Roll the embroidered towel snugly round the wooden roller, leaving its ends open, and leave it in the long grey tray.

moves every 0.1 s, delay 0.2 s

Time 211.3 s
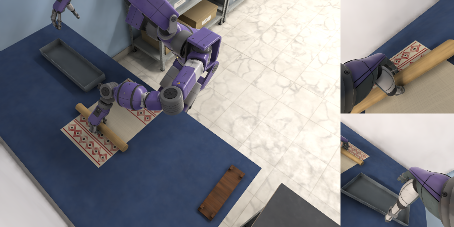C556 R371705528500600500432500427096t515488623i521606624m504606625r487607622e429678604 L413770413500600500568500573038t515482624i520429626m504429625r488429622e502711408

Lt500504500i500494500m500494500r500493500
L500499500t500509500i500489500m500490500r500489500
L500496500t500507500m500491500
L500490500
L500484500
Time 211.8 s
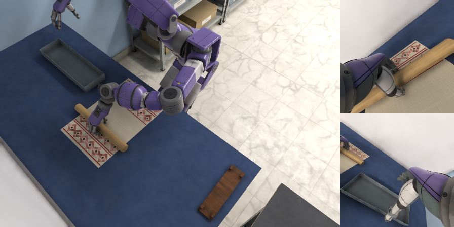C556 R371705528500600500432500427096t515488623i521606624m504606625r487607622e429678604 L413770413500600500568500573053t515488625i520420626m504420625r488419622e501711408

L500480500r500499500e502486500
L500478500
L500483500t500499500
L500488500t500499500
L500495500
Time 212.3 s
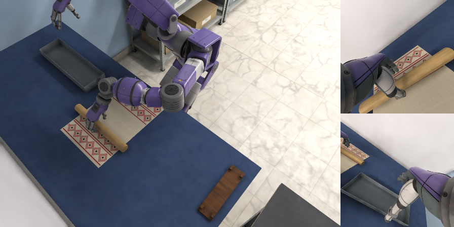C556 R371705529500600500432500427096t515488623i521606624m504606625r487607622e429678604 L413759413500600500568500573058t515490624i521417626m504417625r487416622e502705408

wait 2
L500500500
Lt500502500i500496500m500505498r500501500
Lt500509501i498489501m500519489r500516495
Lt500517500i496486500m502536469r501538477
Lt500519498i495483497m502532461r502539458
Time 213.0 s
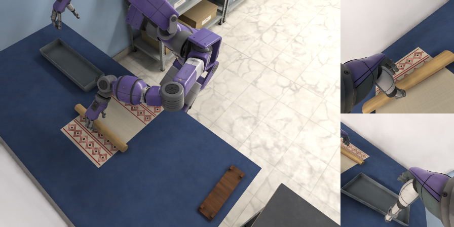C556 R371705528500600500432500427096t515488623i521606624m504606625r487607622e429678604 L413758413500600500568500573058t515491625i520414626m504420624r487417622e502704408

Lm502517464r505524456
hold
hold
Lm500500497r500500494
Lr500499496
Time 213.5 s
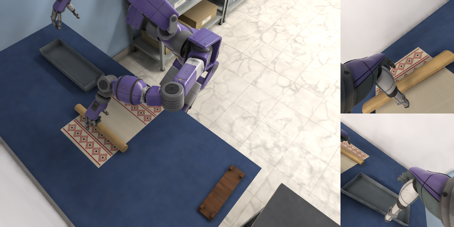C556 R371705528500600500432500427096t515488623i521606624m504606625r487607622e429678604 L413758413500600500568500573071t515511623i515395623m506456576r490461571e502704408

hold
hold
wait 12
L497500496t500492501i500509502
L493501490t500490501i500512502
L487502483t500491501
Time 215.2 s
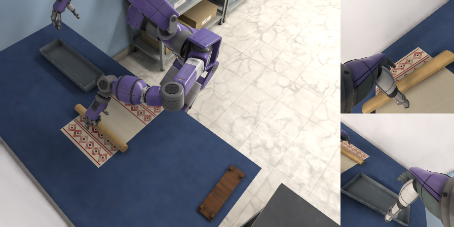C556 R371705528500600500432500427096t515488623i521606624m504606625r487607622e429678604 L413758413500600500568500573071t515511623i515395623m506456574r491460567e502704408

L482503477t500493500i500506500
L480506474500499500500t500491501i500508501m500500499r500500499
L480510474t500497500i500501500m501500500e483506509
L484515480
L490519487t500502500m500500501
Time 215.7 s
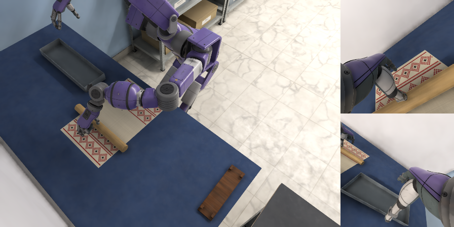C556 R371705528500600500432500427096t515488623i521606624m504606625r487607622e429678604 L403761400500600500568499574047t515496625i515411626m506456574r491460566e495708412

L496521494
L499520498
L500516500
L500511500
L500505500
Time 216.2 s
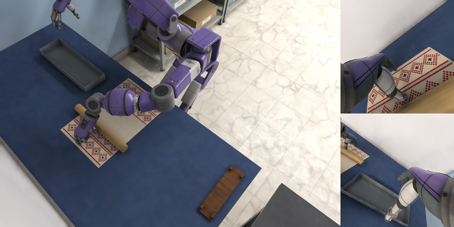C556 R371705528500600500432500427096t515488623i521606624m504606625r487607622e429678604 L400771397500600500568500574051t515498625i515408625m506456575r491460566e492714413

L500503500500499500500
hold
hold
L501502501t501496500i500505500
hold
L502501502t501496500i500506500
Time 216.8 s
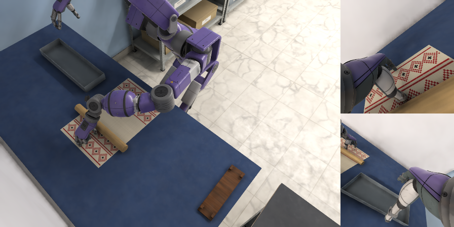C556 R371705529500600500432500427096t515488623i521606624m504606625r487607622e429678604 L400772397500600500567500574051t514498625i515408625m506456575r491460566e492714413

L502501502t501495500i500506500
L502502502t500495500i500506500
Lt500495500i500506500
L502502502i500506500
L502502502t501495500i500506500
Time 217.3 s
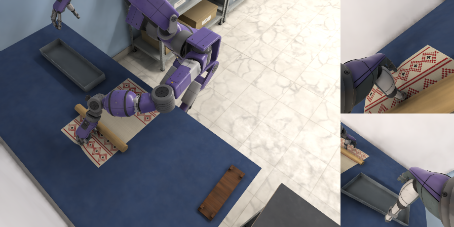C556 R371705529500600500432500427096t515488623i521606624m504606625r487607622e429678604 L401772398500600500567500574044t514494624i515414625m506456575r491460566e493714413

L502502502i500506500
L502502502t501496500i500505500
L502502502t501495500i501505500
Li501505500
L502502501t501496500i500505500
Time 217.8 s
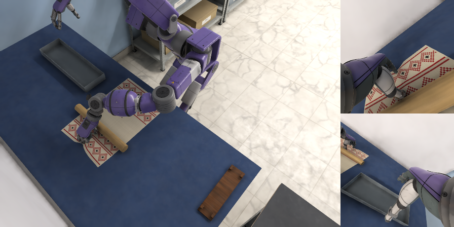C556 R371705529500600500432500427096t515488623i521606624m504606625r487607622e429678604 L402772399500600500567500574036t514490624i515420625m506456575r491460566e494714412

L502502502t501495500i500505500
L502502502
L502502502t500495500i500505500
L502502502
L502502502t500496500i500505500
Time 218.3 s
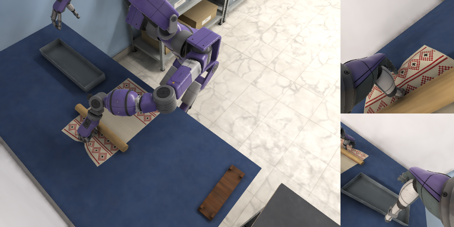C556 R371705529500600500432500427096t515488623i521606624m504606625r487607622e429678604 L403772400500600500567500574030t515485624i515424625m506456575r491460566e495714412

L502502502t500496500i500505500
L502502502t500496500i500505500
L502502502t500496500i500506500
L502502502t500496500i500506500
L502502502t500496500i500507500
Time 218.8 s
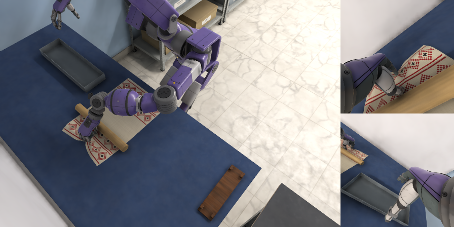C556 R371705529500600500432500427096t515488623i521606624m504606625r487607622e429678604 L403772400500600500567501574024t515481624i515426626m506456575r491460566e495714411

L503502502t501496500i501508499
L503503502t500496500i501509499
L502503502t500496500i501508499e500497500
L502502503t500496500
L502502503t500496500i500506500
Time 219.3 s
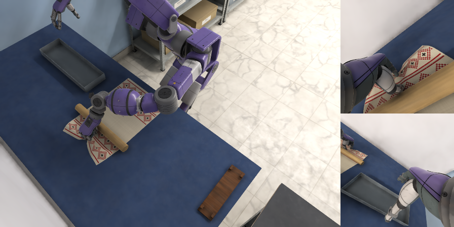C556 R371705529500600500432500427096t515488623i521606624m504606625r487607622e429678604 L404772401499600500567501574014t515474624i515433626m506456575r491460566e496713411

L503502502t500496500i500505500
Lt501496500i501506500
L503503502t500496500i501507499
Lt500496500i501507499
L502503502t500496500i501507499
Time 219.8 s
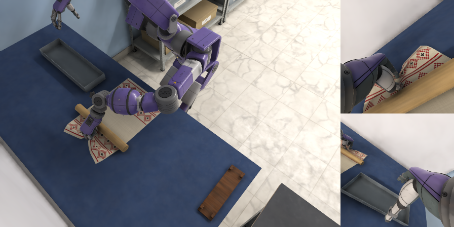C556 R371705529500600500432500427096t515488623i521606624m504606625r487607622e429678604 L405772402499600500567501574005t515468624i515439626m506456575r491460566e497713410

L502502502t500496500i501506500
L503502503t500496500i501506500
L503503503t500496500i501507499
Lt500495500i501509498
L502502502t500495500
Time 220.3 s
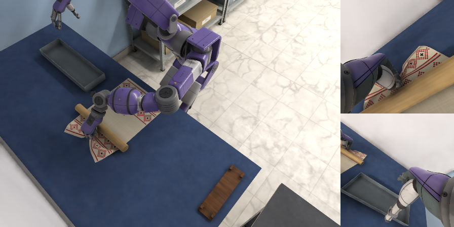C556 R371705528500600500432500427096t515488623i521606624m504606625r487607622e429678604 L406772403499600500567501574000t515462624i516445627m506456575r491460566e497713410

Lt500495500
Lt500494500
hold
Lt500495498m500500499
Lt501490496i502512496m500500497r500500498
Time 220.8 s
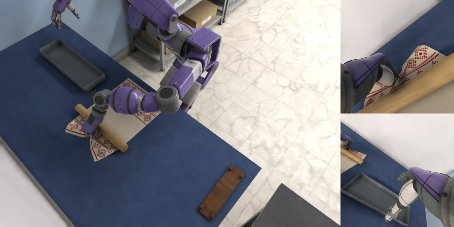C556 R371705529500600500432500427096t515488623i521606624m504606625r487607622e429678604 L406772404500600500567500574000t515458626i516447626m506456575r491460566e497713410

Lt501486495i503516494r500500497
L501500500m500500497
L501496500m500500497r500500497
L501489501m500500497r500500497
L502484502m500500497
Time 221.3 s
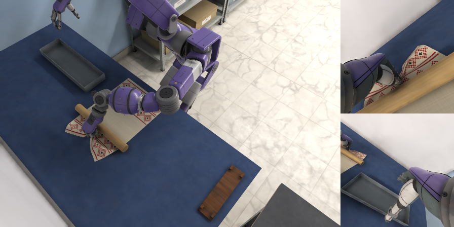C556 R371705528500600500432500427096t515488623i521606624m504606625r487607622e429678604 L407772404500600500567500574000t514457625i518448626m506456571r491460563e498712410

L502486502m500500497r500500497
L501490501m500500497
L500494500t501494498i500507498m500500497r499499498
Lm500500499r499498500
Li500507498m500500502r500499502
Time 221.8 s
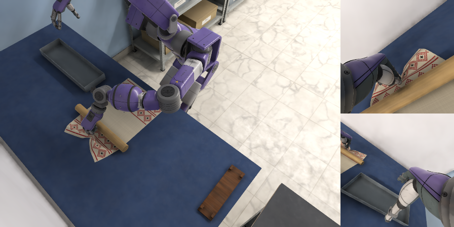C556 R371705528500600500432500427096t515488623i521606624m504606625r487607622e429678604 L407765405500600500567500574000t514457625i518448626m506456566r491460558e499709409

Lt501497498i500503499m500500504r500500503
Lm500500505r500501504
Lr500501503
Li501503499
hold
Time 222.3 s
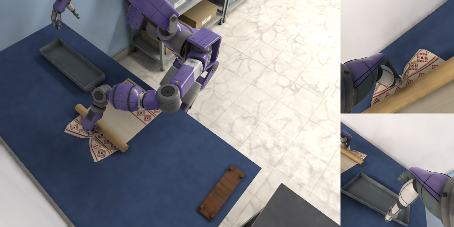C556 R371705528500600500432500427096t515488623i521606624m504606625r487607622e429678604 L407765405500600500567500574000t514460625i517449626m506456570r490459562e498709410

hold
Lt501497499i500499500m500500501r500500501
Lt500498499m500500502r500500502
hold
Lt500497499m500500502
Lr500500501
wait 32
Li500498500
hold
hold
hold
hold
hold
hold
hold
hold
hold
hold
hold
hold
hold
hold
hold
hold
hold
hold
hold
hold
hold
hold
hold
L501500498t500499499i500496501
L502500496t500508500i498486502
L502500492t500520500i498476502
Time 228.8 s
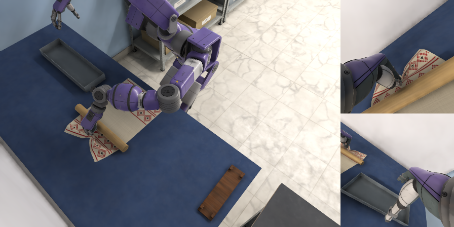C556 R371705528500600500432500427096t515488623i521606624m504606625r487607622e429678604 L407765404500600500567500574000t514462625i518450625m506456574r490460565e499709409

L503499488t500522499i498475500m500500501r500500501
L504499485t500516499i498480498
L504499484i499491498e507498497
L504499483t500503500i499498499e507498497
L504498485t500500501i500501500e504497498
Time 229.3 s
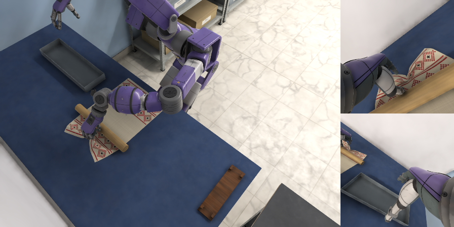C556 R371705528500600500432500427096t515488623i521606624m504606625r487607622e429678604 L409765399500600500567500574029t514483624i515422626m506456574r490460566e501710408

L503499488i500501500e505500498
L502499491e502499499
L501500495i500501500e503501499
L500499498t501499500i500501500e500499500
L500503500e501502500
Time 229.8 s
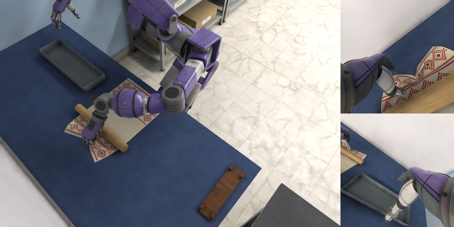C556 R371705528500600500432500427096t515488623i521606624m504606625r487607622e429678604 L411764392500600500567500574030t514484625i515422626m506456575r490460566e503709407

L500505500e500503500
L500510500
L500512500
L500514501
L500513500
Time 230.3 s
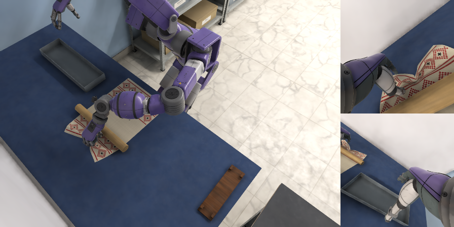C556 R371705528500600500432500427096t515488623i521606624m504606625r487607622e429678604 L411768392500600500567500574029t515484625i515423626m506456575r490460566e503711407

L500509500
L500505500
hold
L500502500
hold
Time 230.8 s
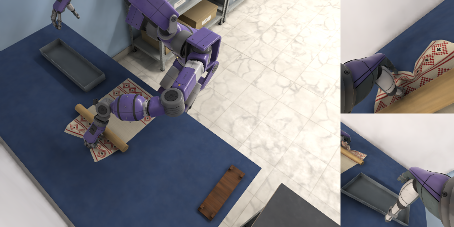C556 R371705529500600500432500427096t515488623i521606624m504606625r487607622e429678604 L411772392500600500567500574028t515483624i515423626m506456575r490460566e502713407

Li500501500
Lt500499499
hold
Lt500497500i500504500
L501502501t500496500i500506500
L502502501
L502502502t500496500i501507500
L502502502t500496500i501507499
L502502503i501507499
L502502503t500497500i500507499
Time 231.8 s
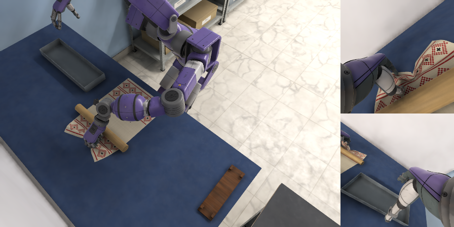C556 R371705529500600500432500427096t515488623i521606624m504606625r487607622e429678604 L411772392499600499567501574022t515478624i515426626m506456574r490460566e503713407

L502501502t500497500i500504500
L502501502t500497500i500503500
L502501502t500497500i500504500
L502502502t500497500
L502502502t500497500i500505500
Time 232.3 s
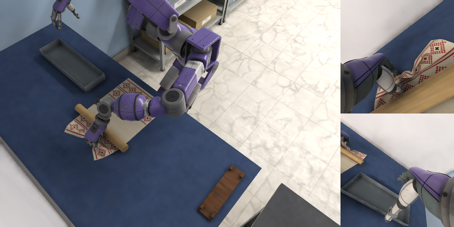C556 R371705528500600500432500427096t515488623i521606624m504606625r487607622e429678604 L412772393500600500567500574014t515473624i515432625m506456574r490460566e504713407

L502502502t500497500i500505500
L502502502t500497500i501506500
L503502502t500497500i501507499
L503502502t500497500i501508499
L502502502t500497500
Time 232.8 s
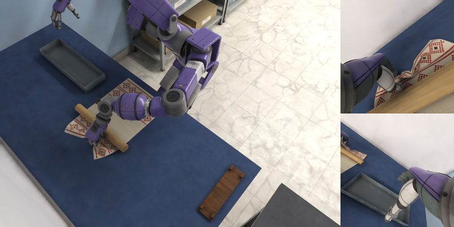C556 R371705529500600500432500427096t515488623i521606624m504606625r487607622e429678604 L413772394499600500567501574007t515469624i515436626m506456574r490460566e505713406

L502502502t499497500i500505500
L502502502t499497500i500505500
L502502502t500497500i501506500
L502502502t500496500i501508499
L502502502t500496500i501508498
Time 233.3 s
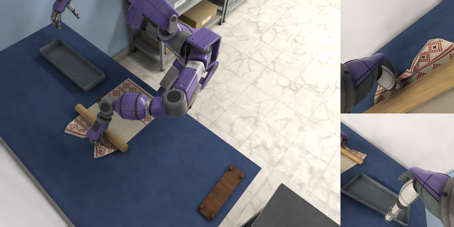C556 R371705529500600500432500427096t515488623i521606624m504606625r487607622e429678604 L413772395499600500567501574000t515465624i516442626m506456575r490460566e505713406

L502502503t500496500i501508498
Lt500496500
L501502501t500495500i500502499
Lt500494500
Lt500496499i501507498m500500499r500500499
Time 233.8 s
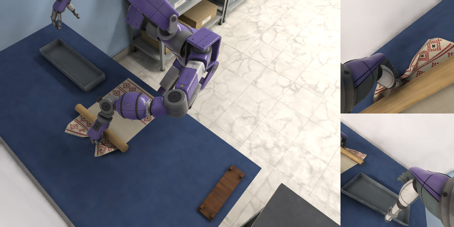C556 R371705529500600500432500427096t515488623i521606624m504606625r487607622e429678604 L414772396500600500567500574000t515461625i516446626m506456575r490460566e506713406

L501502500500500500500t501492496i502513496m500500497r500500498
Lt502489495i503516494r500500497
Lm500500497r500500497
Lm500500497r500500497
L500499501i502514495m500500497r500500497
